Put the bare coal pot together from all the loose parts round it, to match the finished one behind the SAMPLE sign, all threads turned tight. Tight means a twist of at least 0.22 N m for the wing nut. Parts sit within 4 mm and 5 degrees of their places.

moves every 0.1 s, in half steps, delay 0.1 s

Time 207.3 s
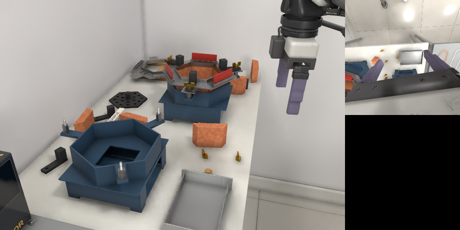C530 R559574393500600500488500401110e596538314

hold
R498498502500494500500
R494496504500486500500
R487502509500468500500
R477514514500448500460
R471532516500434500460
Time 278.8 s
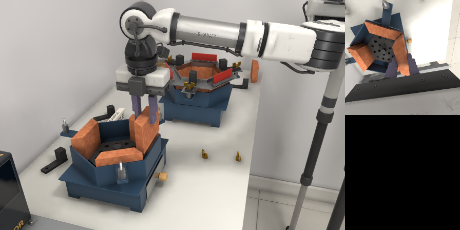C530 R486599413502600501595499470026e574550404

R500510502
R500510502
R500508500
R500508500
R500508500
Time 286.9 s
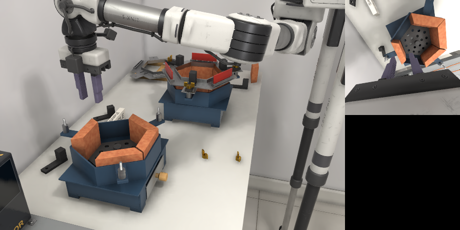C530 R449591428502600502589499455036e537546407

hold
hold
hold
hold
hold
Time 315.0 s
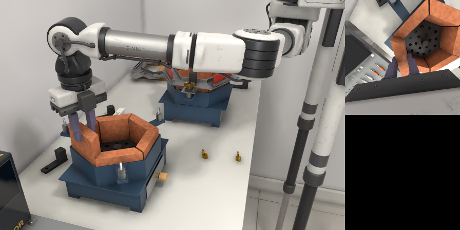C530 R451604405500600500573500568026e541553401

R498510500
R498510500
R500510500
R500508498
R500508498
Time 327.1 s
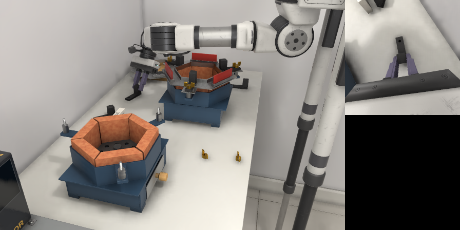C530 R466642549470585457418501558021e496570487

hold
hold
hold
hold
hold
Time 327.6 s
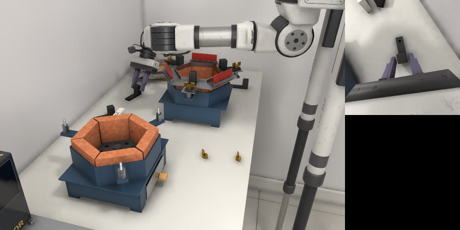C530 R466642549471585457418501558034e496570488

R500494500
R500476500
R500452502502502500540
R501430508502508500540
R499426516504518498540e502430494
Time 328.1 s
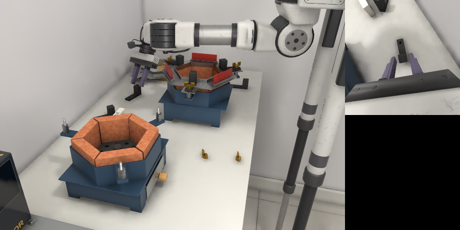C530 R466637549470586458419501558034e496567487

R498444528508532493540e502440496
R497470538509546489540e501468488
R497492548511556485540
R496502552511560485540
R498508552511560483529
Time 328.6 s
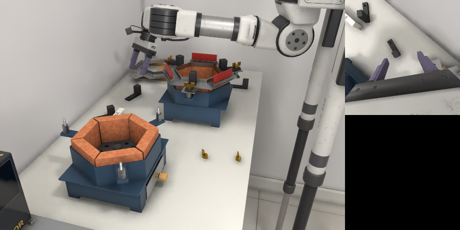C530 R466626558466591477446501584084e496556484

R500508552509560483500
R500508550505562482500
R502508550503562482500
R502508550503562482500
R502508550501562480500
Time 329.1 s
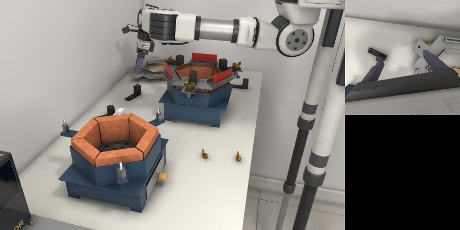C530 R466628572475597499499501600106e496559484

R501508548499562480500
R501508548497562482500
R501508544493560484500
R501512542491558485500
R501520536491552487500
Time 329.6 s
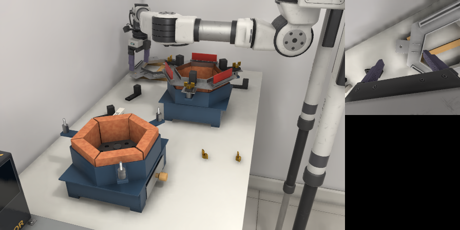C530 R466630584493600504552501585106e497564494

R500528528493540490500
R499530516496526494500
R501526508498514498500
R500514504
hold
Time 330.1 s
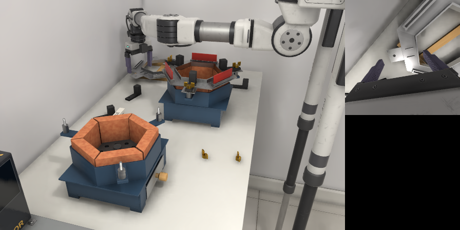C530 R466637589500600500573500568106e501568506

hold
R500510498
R500520498
R500530498
R500532500
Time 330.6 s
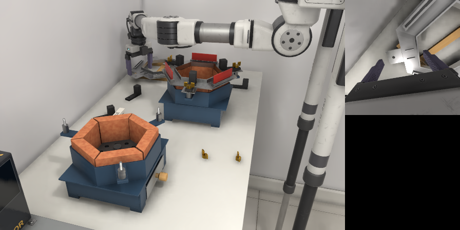C530 R466639589500600500573500568106e501570506

R500528500
R500520500
R498512500
hold
hold
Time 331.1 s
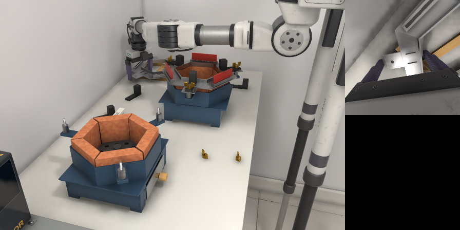C530 R466645589500600500573500568106e501573507

R500498500500500500460
R500498500500500500460
R500500500500500500460
R500500500500500500460
R500500500500500500460
R500500500500500500490
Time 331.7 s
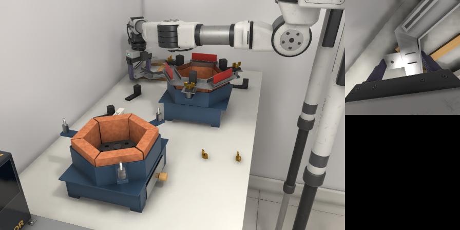C530 R466645589500600500573500568088e501573507

R500500500500500500490
R500500500500500500490
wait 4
R500492500498500502500
R500482500494500504500
R500464500489500511500
R502450502485500517500
R504442504483500519500
R506442506483500519500
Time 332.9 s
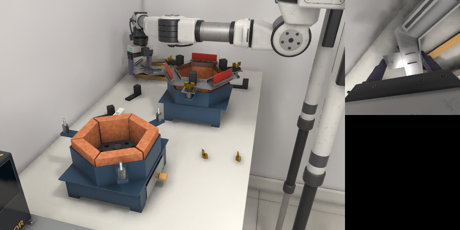C530 R466639589492599493573510568088e502568510

R509444509483500517500
R511446509483500517500
R509452507
R504462504
R500476500
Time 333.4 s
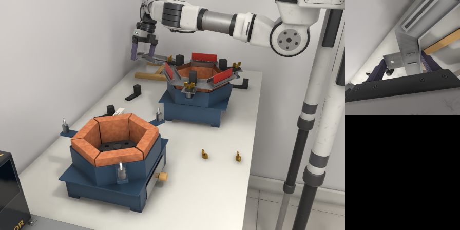C530 R468626591476595478569532565088e505559517

hold
hold
R502492502
R502490502506500494500
R502488502
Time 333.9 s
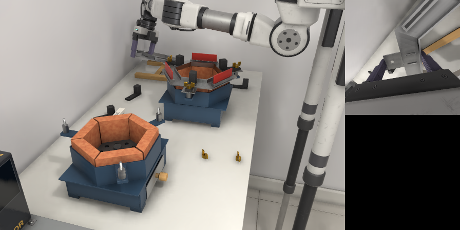C530 R468624591476594477569533564088e505557517

R502484500
R502474500506500496500
R502460498
R501446492
R501434486506502496500
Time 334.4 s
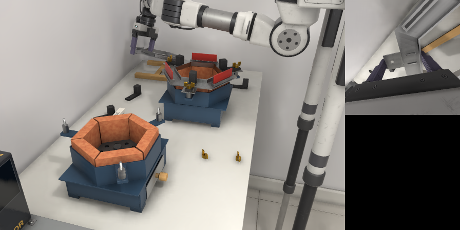C530 R467619590477595478569532565088e505555516

R498424472506506496500
R495420458504508496500
R492420444504510496500
R491424432504512496500
R488432421504512496500
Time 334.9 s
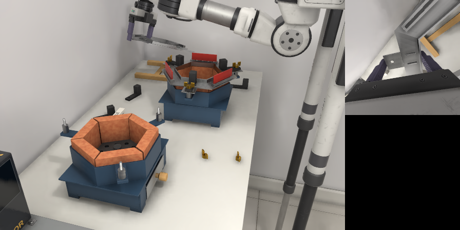C530 R466601582476595480573531560088e503545506

R486438413504514496500
R485442407504514496500
R485446405504516496500e499476402
R485452403504516496500e503482404
R485460401504516496500e509486401
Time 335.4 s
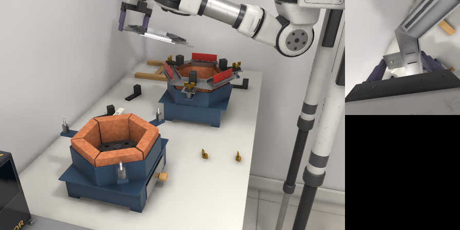C530 R462586559473595484582531549088e501535481

R485468397504516496500e513492399
R485474395504518496500
R484480393504518496500
R484486391502516496500
R482490391502516494500
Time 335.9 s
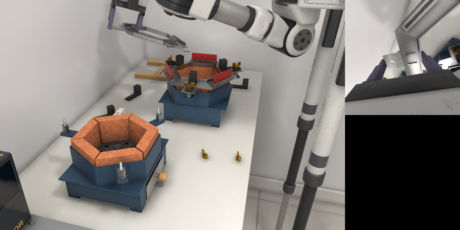C530 R457578532470595490589531534088e505533454

R482492391502518494500
R484496393504518494500
R484498393504516496500
R484498391502516496500
R484500391502518494500
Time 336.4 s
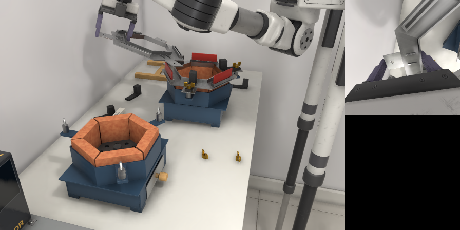C530 R452578504469595496593531518088e515536430

R484502391502518494500
R484502391502516494500
R484502391502516494500
R486502393502516494500
R486504393502516496500
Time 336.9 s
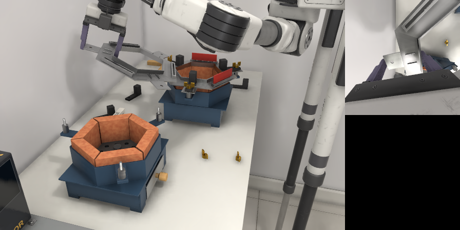C530 R448579478469595501595531502088e528543412

R486504393500516496500
R486506393500516494500
R487506397500516494500
R487508403502516494500
R490510411500514494500
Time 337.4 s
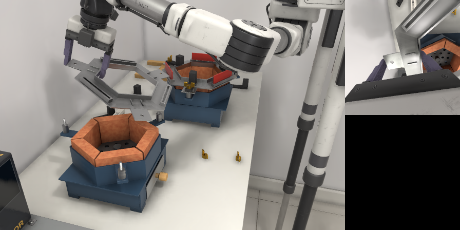C530 R442581447469595508593532483088e538550403

R493514424500510494500
R494518438500508494500
R497516456500506494500
R498512472498504494500
R501508486
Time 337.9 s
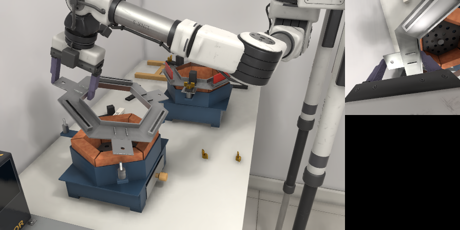C530 R439586429470595512591532473088e541555400

R501504492
hold
hold
R504494502495500492500
hold
